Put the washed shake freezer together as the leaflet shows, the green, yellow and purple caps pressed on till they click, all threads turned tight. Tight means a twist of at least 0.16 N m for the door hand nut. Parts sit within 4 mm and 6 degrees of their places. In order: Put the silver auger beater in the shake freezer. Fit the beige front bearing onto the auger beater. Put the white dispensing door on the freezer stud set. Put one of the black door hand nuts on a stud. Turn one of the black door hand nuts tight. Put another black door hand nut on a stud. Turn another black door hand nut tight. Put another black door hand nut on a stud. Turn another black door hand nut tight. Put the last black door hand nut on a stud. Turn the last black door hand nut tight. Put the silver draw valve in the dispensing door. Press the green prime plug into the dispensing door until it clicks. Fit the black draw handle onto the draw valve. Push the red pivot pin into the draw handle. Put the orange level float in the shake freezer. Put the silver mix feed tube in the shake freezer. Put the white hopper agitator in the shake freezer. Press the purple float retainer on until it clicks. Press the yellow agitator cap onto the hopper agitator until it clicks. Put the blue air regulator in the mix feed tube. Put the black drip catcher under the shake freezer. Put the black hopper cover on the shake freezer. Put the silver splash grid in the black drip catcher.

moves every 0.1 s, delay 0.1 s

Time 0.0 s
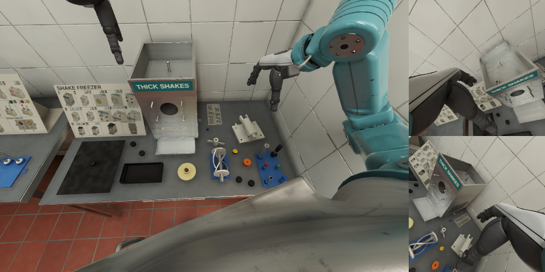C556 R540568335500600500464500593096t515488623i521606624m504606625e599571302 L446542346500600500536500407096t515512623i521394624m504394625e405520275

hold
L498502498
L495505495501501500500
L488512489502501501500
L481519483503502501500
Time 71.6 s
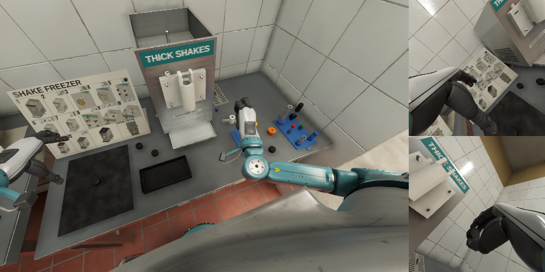C556 R527594347493537592499407537022t515527624i524563626m506565625e601589276 L401591294494595530518531407096t515512623i521394624m504394625e370546194

R473483505514489493500
R473483505514489494500
R473483505514488494500
R474483505514488494500
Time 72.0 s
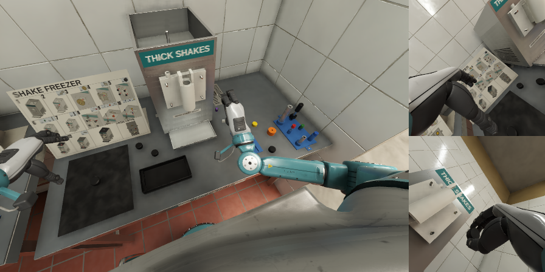C556 R513585349479516596485402513022t515527624i524563626m506565625e597589282 L401591294494595530518531407096t515512623i521394624m504394625e370546194

R475484507513489494500e493493520
R475486512511491495500
R478488516509493496500
R484493515506495497500t504517495
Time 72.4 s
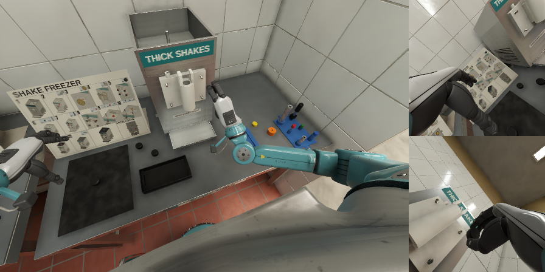C556 R503579353468503595477403495022t515527624i524563626m506565625e593587290 L401591294494595530518531407096t515512623i521394624m504394625e370546194

R492497512
R497499507
hold
hold
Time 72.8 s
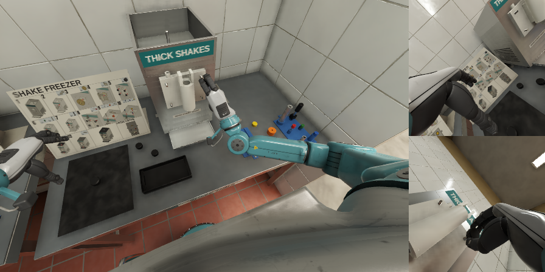C556 R499577357465500594475403491022t517527624i524564626m506564625e591587292 L401591294494595530518531407096t515512623i521394624m504394625e370546194

hold
hold
R499499504t501517495i498489496
R498499508
R498499509
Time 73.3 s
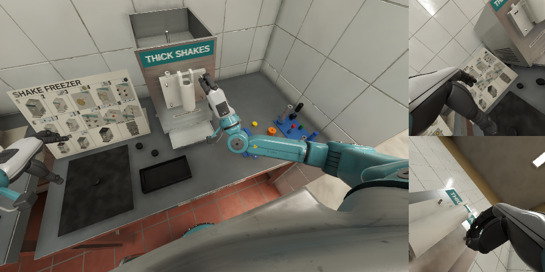C556 R499577358465500594476403491022t516527624i524563625m506564625e590587293 L401591294494595530518531407096t515512623i521394624m504394625e370546194

R498500507
R498500506
R498500505
R498500504
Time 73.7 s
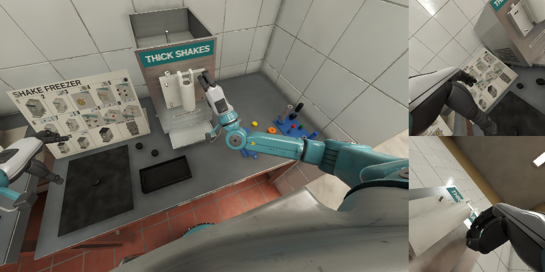C556 R498577361465500594476403491022t515527624i524563625m506564625e589587294 L401591294494595531518531407096t515512623i521394624m504394625e370546194

hold
hold
R500500501
R501500498
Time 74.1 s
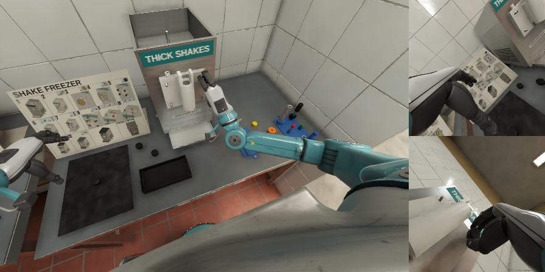C556 R498577360465500594476403491022t515527624i524562625m506564625e589587294 L401591294494595530518531407096t515512623i521394624m504394625e370546194

R502500495t504517496
R503500493
hold
hold
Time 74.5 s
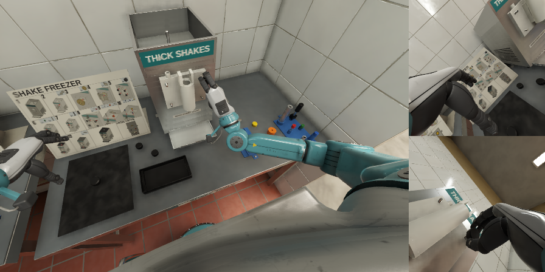C556 R499577359465500594476403491022t516526624i524563625m506564625e590587293 L401591294494595530518531407096t515512623i521394624m504394625e370546194

hold
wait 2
R498499501
R497498503500499500500
R497499504
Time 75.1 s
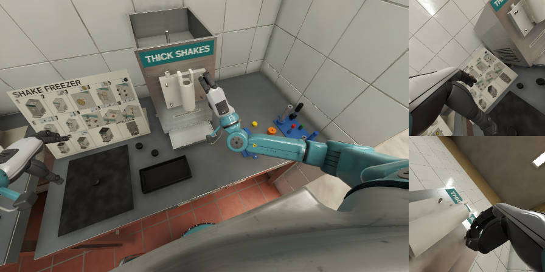C556 R499577359465500594476403491022t516526624i524563625m506564625e590587293 L401591294494595530518531407096t515512623i521394624m504394625e370546194

R498500505
R498500505
R498499504
R499499502
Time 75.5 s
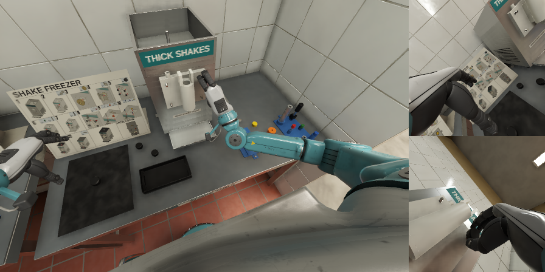C556 R498577361464500593476403491022t516526624i524562625m506564624e589587294 L401591294494595530518531407096t515512623i521394624m504394625e370546194

hold
hold
R499500503
R498500505500500502500
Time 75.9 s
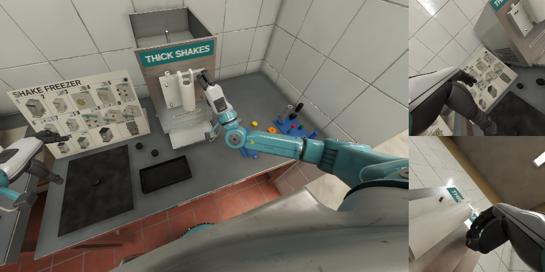C556 R498577361464500593476403491022t516526624i524562625m506564624e589587294 L401591294494595530518531407096t515512623i521394624m504394625e370546194

R498500503496500511500
R499499501492500520500
R499499501491500525500t503519495i498491498
R499500501491500526500
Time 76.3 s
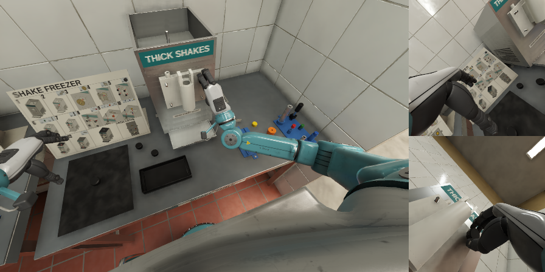C556 R497577362464500593499400500022t515526624i524562625m506563624e583591293 L401591294494595530518531407096t515512623i521394624m504394625e370546194

R499500501490501526500
R499500501490501525500
R499500501494500516500
hold
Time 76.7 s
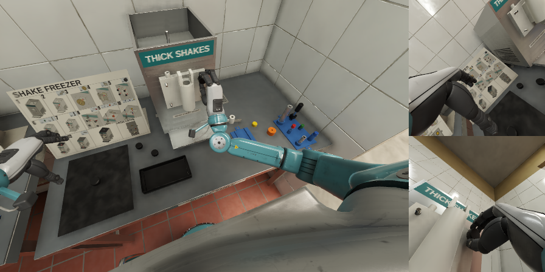C556 R497577362464500593530405512022t514526624i524562625m506564625e575596289 L401591294494595530518531407096t515512623i521394624m504394625e370546194

hold
Rt504514497i499494498m500495499
Rt501505499i500498499m500498499
Rt500499500i500501500m500501500
Rt500499500i500501500m500501500
Rt500498500i500502500m500502500
Rt501498500i500503500m500502500
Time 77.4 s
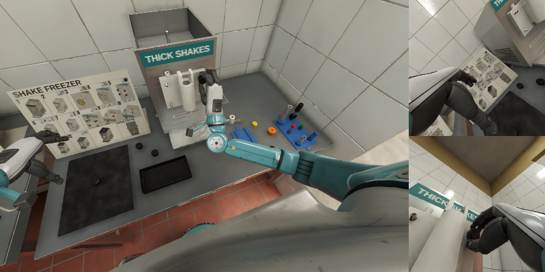C556 R497577362464500593532406512026t514524624i524564625m506566625e575597289 L401591294494595530518531407096t515512623i521394624m504394625e370546194

Rt501495500i500507500m500506500
Rt501497500i500507500
Rt501499500
hold
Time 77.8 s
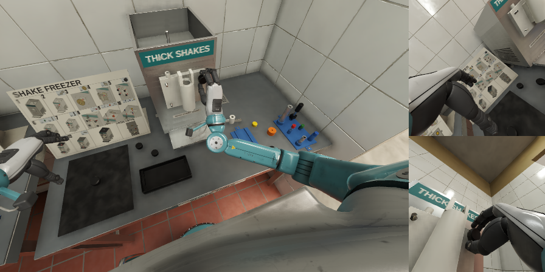C556 R497577363464500593532406512035t515520624i524570625m506571625e574597289 L401591294494595530518531407096t515512623i521394624m504394625e370546194

R501499499
R503496499t500501500
R504493498e505497503
R500491498
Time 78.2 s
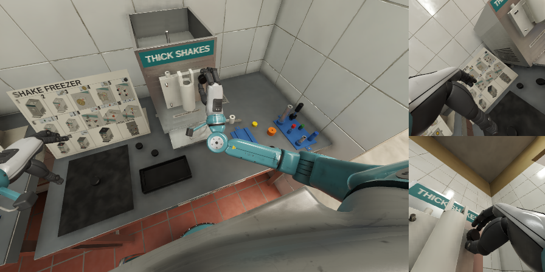C556 R498576362464500593532406512036t515520624i524571625m506572625e576596290 L401591294494595530518531407096t515512623i521394624m504394625e370546194

R497489498
R496488498t501506499
R499486499t502509499
R503487501t501512499
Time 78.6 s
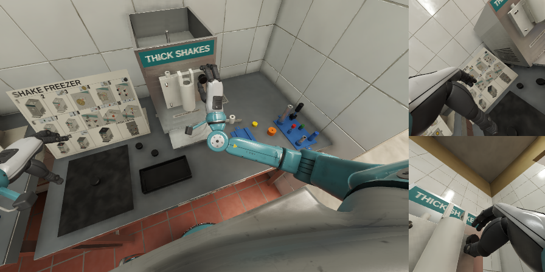C556 R497572361464500593531406513043t515513625i524571625m506572625e575596290 L401591294494595530518531407096t515512623i521394624m504394625e371546193

R508489502t499514499
R512493504500501500500t496514498
R513499505500501500500t494510498
R513505506t492505499
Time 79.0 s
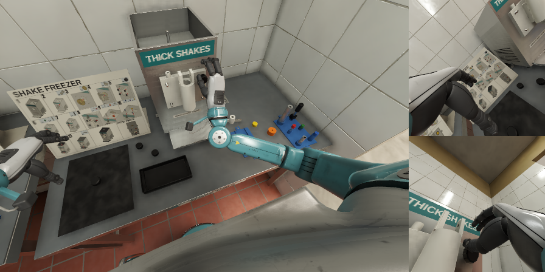C556 R499567362464500593532406512030t521527624i524571625m506572625e578595291 L401591294494595531518531407096t515512623i521394624m504394625e371546194

R510510505t492499500
R505513503t494495501
R501514501t496492501
R496513500t499489502
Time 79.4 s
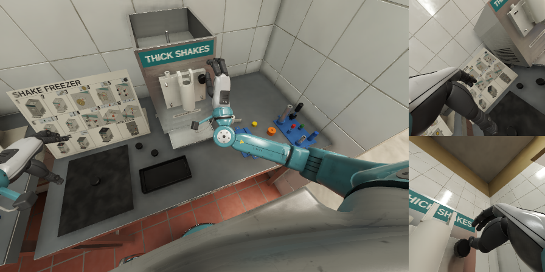C556 R503570363465499594533406511024t512533622i524571625m506572625e580594290 L401591294494595530518531407096t515512623i521394624m504394625e370546194

R492512499t501487502
R488509497t504485503
R486505496t506485503
R486498495t510489502
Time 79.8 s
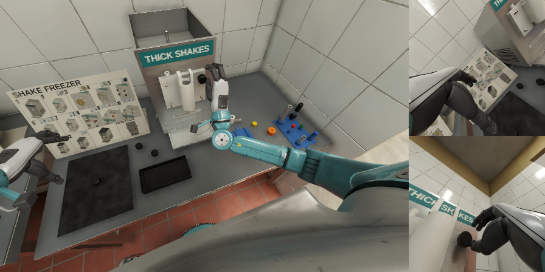C556 R500574363465500594532406512035t506522623i524571625m506572625e577596290 L401591294494595530518531407096t515512623i521394624m504394625e370546193

R488493496t512496501
R493490497t511502500
R497489499t508506500
R502490501t504508500
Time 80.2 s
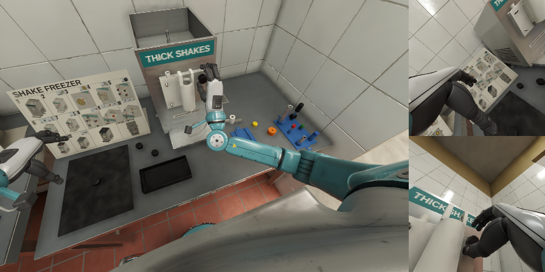C556 R497571361465500593532406512045t518512625i524571625m506572625e575596290 L401591294494595530518531407096t515512623i521394624m504394625e371546194

R506491502t500509500
R510494504t498510500
R512499505t496509499
R513504505
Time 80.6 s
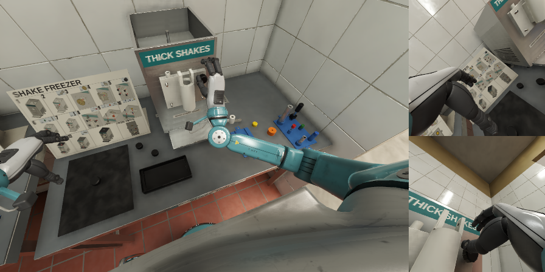C556 R499568362464500593532406512037t525520625i524571625m506572625e577595291 L401591294494595531518531407096t515512623i521394624m504394625e371546194

R512508505
R509513504t490499500
R503516502t488494501e503499500
R497516501t487490502
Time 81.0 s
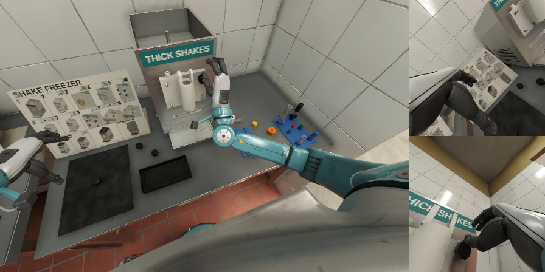C556 R503570364465499594533406511021t519535622i524571625m506572625e579594291 L401591294494595531518531407096t515512623i521394624m504394625e370546194

R492515500t489485502
R488511498t494481503
R486506496t500480503
R486499496t504485502
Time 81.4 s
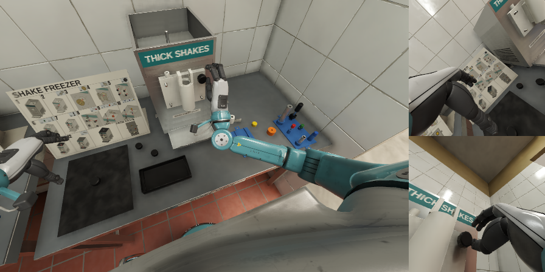C556 R500574363465500594532406512033t504524623i524571625m506572625e577595290 L401591294494595530518531407096t515512623i521394624m504394625e370546193

R489494496t508491502
R494490498t510498501
R498489499t510503501
R502489501t509508500
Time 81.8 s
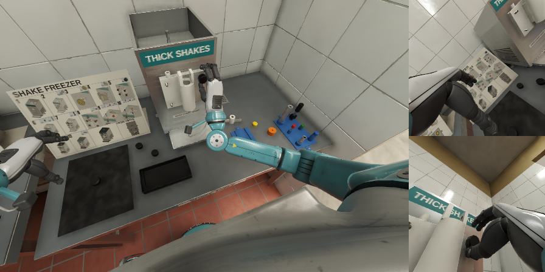C556 R497571362465500594532406512049t511508625i524571625m506572625e575596290 L401591294494595530518531407096t515512623i521394624m504394625e370546193

R506490502t506512500
R510493503t503515499
R513497505t498517499
R514503506t496516499
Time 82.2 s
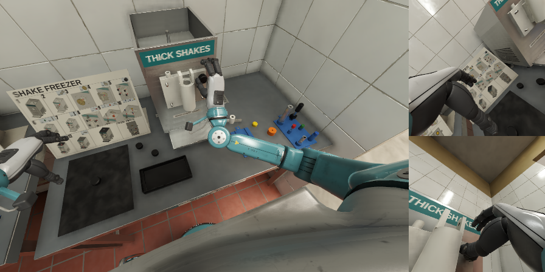C556 R499568362464500593532406512042t524515625i524571625m506572625e578595291 L401591294494595531519531407096t515512623i521394624m504394625e371546194

R512508506t494512499
R510512505t490507499
R505515502t489499500
R498516500t487493501
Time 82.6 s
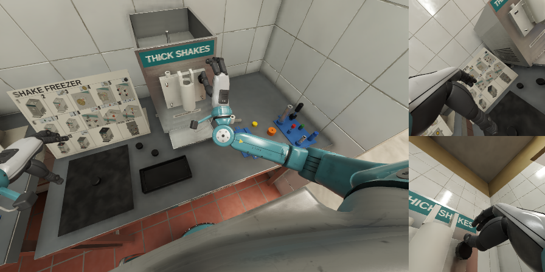C556 R502570364464499593533406512022t523535622i524571625m506572625e579594291 L401591294494595531518531407096t515512623i521394624m504394625e370546194

R492515499t488488502
R489512498t490482503
R487508497t496478504
R486503497t499476505
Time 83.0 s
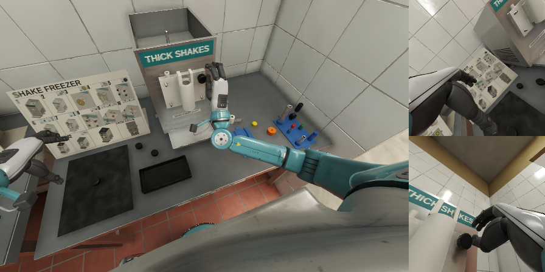C556 R500573363465499594533406511020t505537620i524571625m506572625e576596290 L401591294494595530518531407096t515512623i521394624m504394625e370546194

R486499497t503477504
R489497497t510484503
Rt514494502
Rt515501502
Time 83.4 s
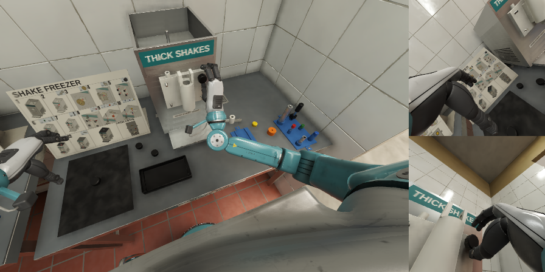C556 R497572362465500594532406512047t505509624i524571625m506572625e575596290 L401591294494595530518531407096t515512623i521394624m504394625e371546193

Rt513505501
Rt510507500
Rt502509499
Rt497508499
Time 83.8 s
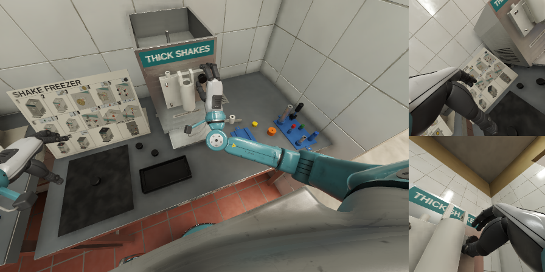C556 R497572362465500593532406512043t520514625i524571625m506572625e574596290 L401591294494595530518531407096t515512623i521394624m504394625e370546194

R500501500t495507499
Rt495507499
Rt495507499
Rt495507499
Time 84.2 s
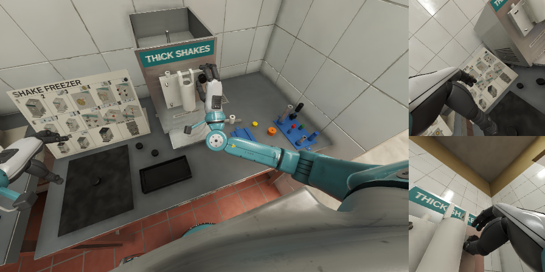C556 R496573362464500593532406512039t518518625i524571625m506572625e574596290 L401591294494595530518531407096t515512623i521394624m504394625e371546193

Rt495508499
R502497501t495508499
R502492501t494509499
R504488501
R508487502t495511498
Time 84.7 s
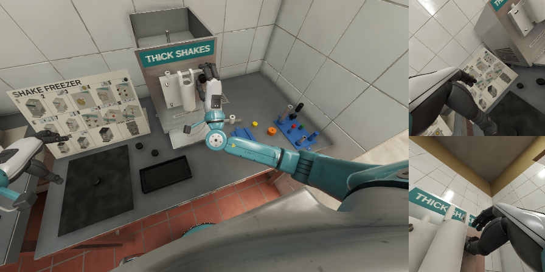C556 R496570362464500593532406513039t517517625i524571625m506572625e575596290 L401591294494595530519531407096t515512623i521394624m504394625e371546194

R512490504t494512498
R515495506t492512498
R516501507
R515507506t487503499
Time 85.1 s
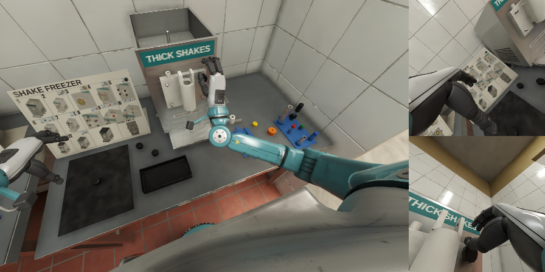C556 R500568363464499593533406512024t516533623i524571625m506572625e578595291 L401591294494595531518531407096t515512623i521394624m504394625e371546194

R508511504t492496500
R503511503t496493501e503498501
R499511500t500492501
R495510498t502491501
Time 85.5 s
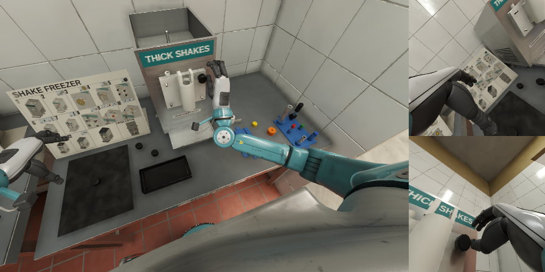C556 R502572364464500593532406512028t507529623i524571625m506572625e579594290 L401591294494595530518531407096t515512623i521394624m504394625e370546194

R491508497t504492501
R489503496t506493501
R488498496t508495502
R489494496t510497501
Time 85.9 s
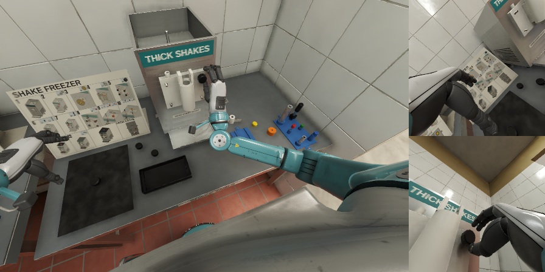C556 R499575363465500594532406512039t508518624i524571625m506572625e576596290 L401591294494595530518531407096t515512623i521394624m504394625e370546193

R492490497t511501501
R496487498t509505500
R501487500t507508500
R505489502t503511499
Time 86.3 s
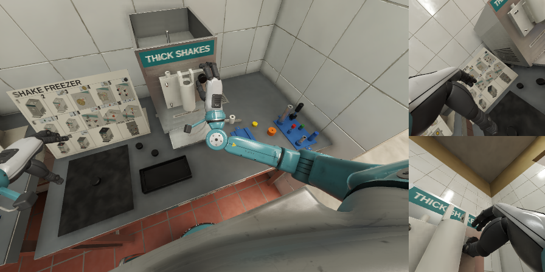C556 R497570362464500593532406512043t520514625i524571625m506572625e575596290 L401591294494595530518531407096t515512623i521394624m504394625e371546194

R509492503t500512499
R512495505t497511499
R513501506t495509499
R513507506t493504500
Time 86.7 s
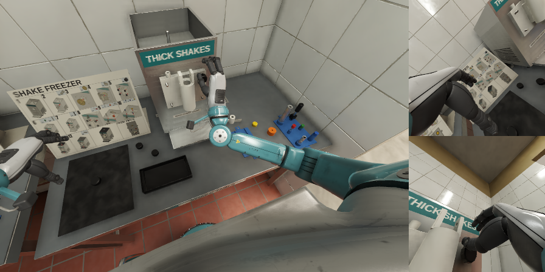C556 R500568363464499593533406512029t525528624i524571625m506572625e578595291 L401591294494595531518531407096t515512623i521394624m504394625e371546194

R509511505t491499500
R505514504t489494501
R500516502t488490501
R495516500t490485502
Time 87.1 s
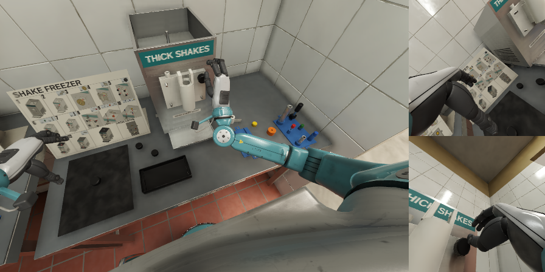C556 R502571364465499594533406511021t515536621i524571625m506572625e579595290 L401591294494595531518531407096t515512623i521394624m504394625e370546194

R490513499t495482503
R487507497t500481503
R486501496t504485502
R488496496t508491502
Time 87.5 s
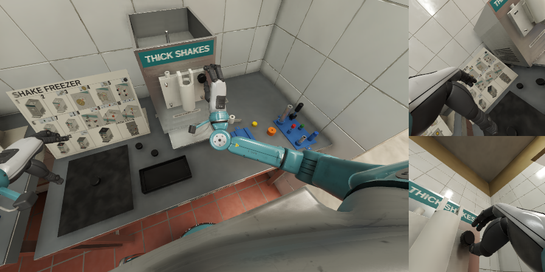C556 R498574363465500594532406512041t506516624i524571625m506572625e575596289 L401591294494595530518531407096t515512623i521394624m504394625e370546193

R492492497t509498501
R497490499t508502501
R501489501t506506500
R505490502t504509500
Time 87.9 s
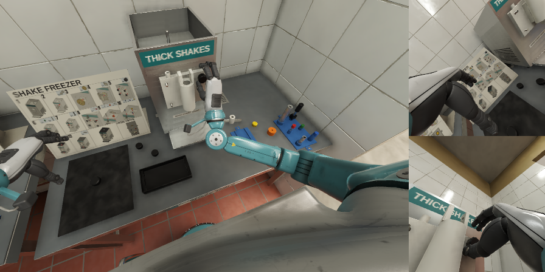C556 R496571362464500593532406512047t516510625i524571625m506572625e574596290 L401591294494595530518531407096t515512623i521394624m504394625e370546193

R509491503t502512499
R512495504t498515499e511494504
R513500505t495516499
R513506506t494512499
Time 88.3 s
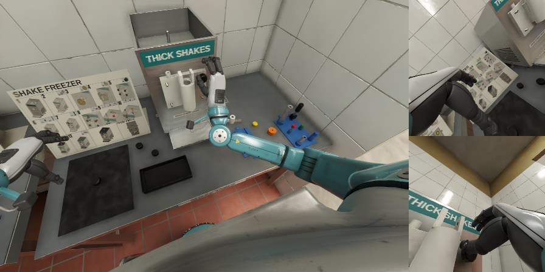C556 R500568363463500593533406513037t529520625i524571625m506572625e578595291 L401591294494595531519531407096t515512623i521394624m504394625e371546194

R512510506t491509499
R510513505t486507499
R507514504t482504500
R504515502t479500500
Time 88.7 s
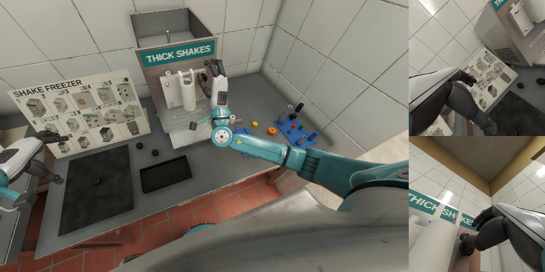C556 R500571364463499593534407512027t534530622i524571625m506572625e578595291 L401591294494595531519531407096t515512623i521394624m504394625e371546194

R501514501t476496501
R498511500t474492501
R497513500t473487502
R498518501t472484501
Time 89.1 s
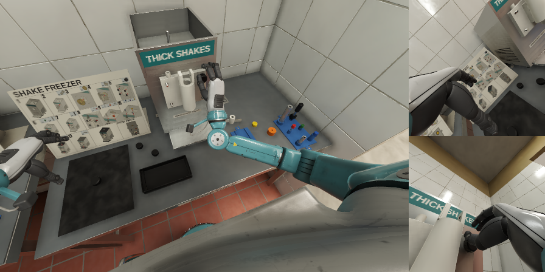C556 R497573363463498593534407512023t526534622i524571625m506572625e575596290 L401591294494595531519531407096t515512623i521394624m504394625e371546194

R501517504503501488500t470483500
R504509505511501470500t472490497
R501502501515500457500t499498500
R500500499517500453500t514502502
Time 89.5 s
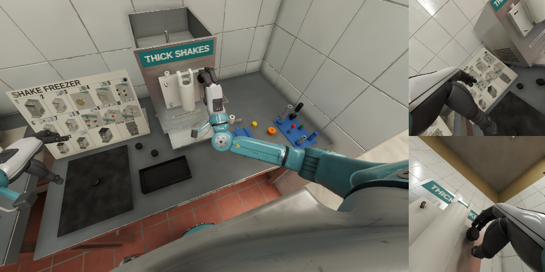C556 R497577363465500594497400499039t496518622i524571625m506572625e582592292 L401591294494595530518531407096t515512623i521394624m504394625e370546193

R500501499513500464500t517504503
R500501500507500482500t512503501
hold
Rt503501500
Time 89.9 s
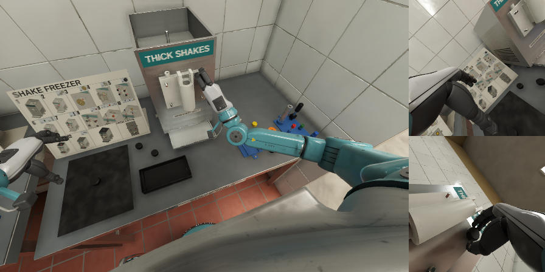C556 R497577363465499594465407486035t514521624i524571625m506572625e589586295 L401591294494595530518531407096t515512623i521394624m504394625e370546194

hold
Rt501504500i500495500m500496500
hold
Rt500504500i500495500m500496500
Rt500504500i500495500m500496500
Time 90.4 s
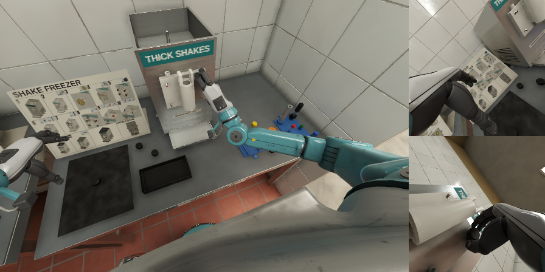C556 R497577363465499594465407486029t515525624i524567625m506568625e589586295 L401591294494595530518531407096t515512623i521394624m504394625e370546194

Ri500495500m500496500
Rt500499500i499500500m500496500
Rt500505499i499497499m500498499
Rt502518495i498491497m500493497
Rt503528490i498485495m499489495
Rt502522493i498488496m499491496
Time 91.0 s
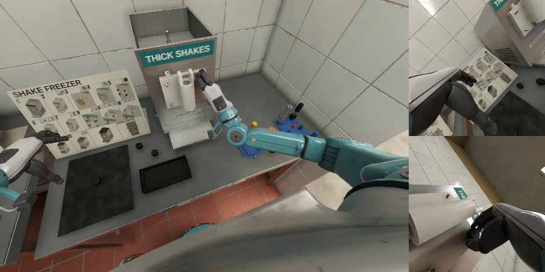C556 R497577363465499594465407486022t515528624i524565625m506565625e589586295 L401591294494595530518531407096t515512623i521394624m504394625e370546194

R500500500496500509500m499490496
R500500500491500524500
R501500500487500536500i498488497e474519493
R501500500485500540500
